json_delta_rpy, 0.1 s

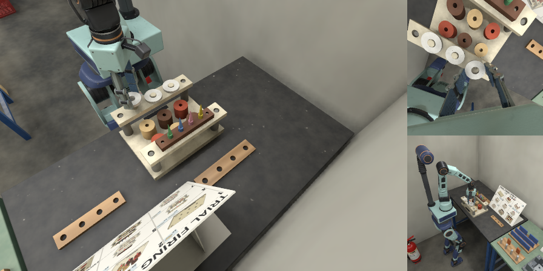R 300 -100 173, 0 0 -100, 67 -74 1, 54. Base. Camera 751 -252 628, -38 39 -84, 69 73 3

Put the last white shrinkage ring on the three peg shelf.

{"arm": {"grip": 0.32}}
